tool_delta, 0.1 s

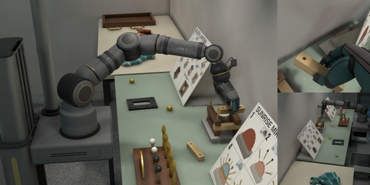R 323 667 1289, 10 95 28, 33 23 -91, 17, tips 13 26 104, 18 55 105, 4 55 105. Base. Camera 836, -1 42 91, 100 3 0

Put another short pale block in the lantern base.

R508455511470515517486t502517494i499488496m500493497 B500500500
